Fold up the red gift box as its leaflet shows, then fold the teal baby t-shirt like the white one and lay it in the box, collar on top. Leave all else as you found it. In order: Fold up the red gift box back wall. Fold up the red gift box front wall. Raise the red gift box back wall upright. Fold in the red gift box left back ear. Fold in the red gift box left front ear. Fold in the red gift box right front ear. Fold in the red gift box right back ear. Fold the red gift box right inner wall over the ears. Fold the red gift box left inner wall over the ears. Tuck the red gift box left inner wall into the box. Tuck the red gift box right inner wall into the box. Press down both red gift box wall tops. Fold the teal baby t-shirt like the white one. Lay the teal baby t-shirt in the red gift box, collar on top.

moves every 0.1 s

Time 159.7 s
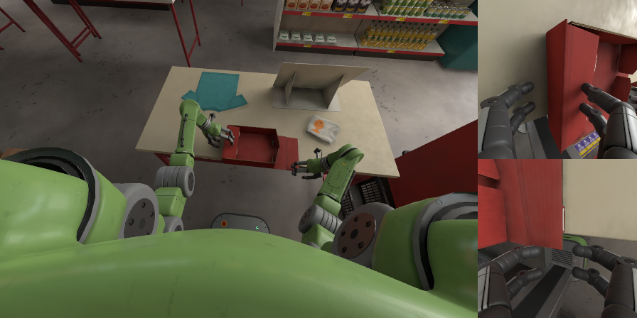C565 R576692322452588505587548491042t518471630i518529630m482529631r482471630e561628257 L482680360549587495586450489073t519544647i518455646m482455647r482545647e453619287

Lr500479498
R499501502
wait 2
R495503505 Lt500497500
R491505508
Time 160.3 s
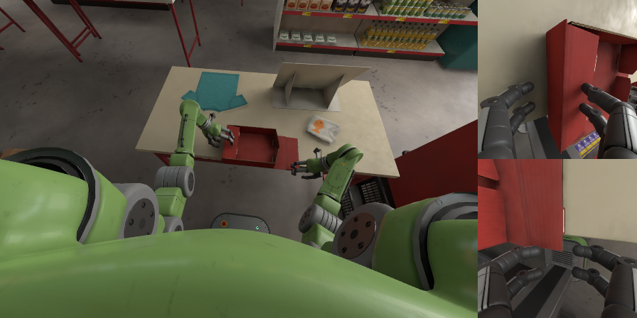C565 R575693322452588505587548491042t518471630i518529630m482529631r482471630e561629257 L482680360549587495586450490073t519544647i518455646m482455647r482545646e453619287

R487505509
R485503507 Lr500479499
R485502505
R486500503
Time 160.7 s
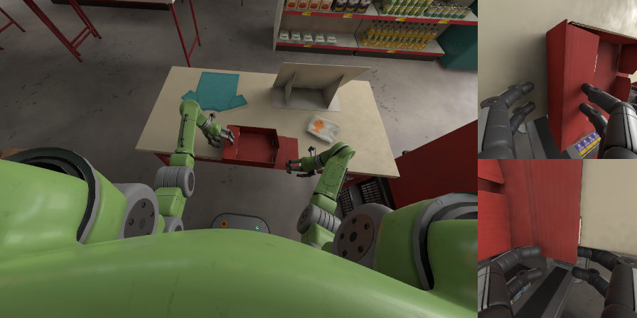C565 R570694325453588505587548491042t518471630i518529630m482529631r482471630e560630257 L482680360549587495586450490074t518545647i518455646m482455647r482546646e453619287

R491497502
R495493502 Lt500497500
R498491501501500499500 Lr500478499
R498489501502500497500
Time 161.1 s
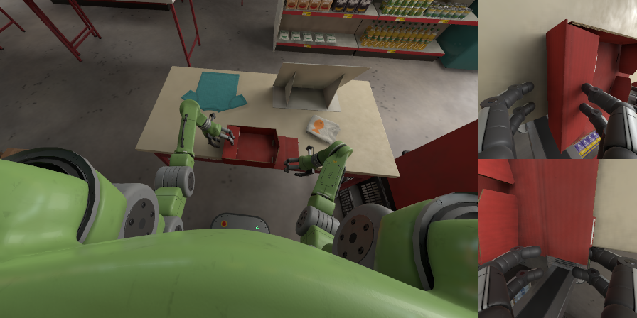C565 R567692325453588505588547491043t518471630i518530631m482529631r482471630e559629256 L482680360549587495586450490074t518545646i518455646m482455647r482546646e453619287

R499489501503500495500
R499489502503500494500
R500492507503500494500
R500495512502500495500
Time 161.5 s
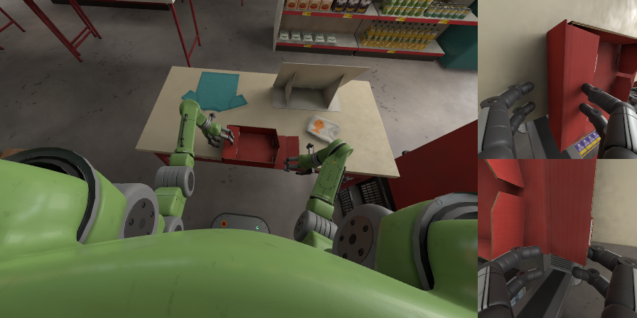C565 R567688326460591509591541493044t518471630i518530631m482529631r482471630e557629253 L482680360550587495586450490073t518545646i518455646m482455647r482545646e453619288

R501498518501500496500i500498499
R502500522500500496500 Lt501498500
R502501524499500496500i500497499 L500511498
R502500525499501495500
